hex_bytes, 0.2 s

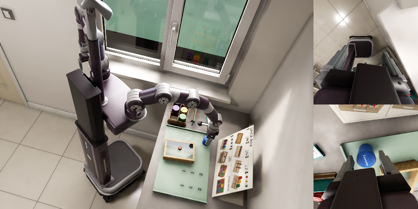R 486 1482 928, -1 100 -1, -17 -1 -99, 71. L -386 1348 1418, 0 100 0, 87 0 49, 94. Base. Camera 1544, 7 77 63, 100 -9 0

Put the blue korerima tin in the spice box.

7FC7FF81F8008008003D7800800800800800800000800800800
